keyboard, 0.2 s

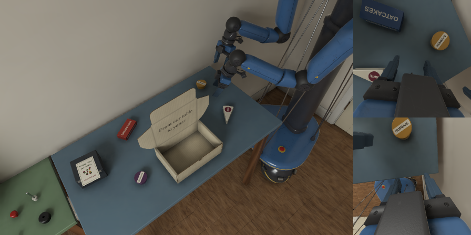R 174 924 1079, -24 95 -18, -62 -1 79, 63. L 131 938 897, -38 92 5, 11 -1 99, 67. Base. Camera 1000, -6 79 61, 100 8 0

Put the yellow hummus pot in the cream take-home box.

L> a20 f2 w28 e8 j1
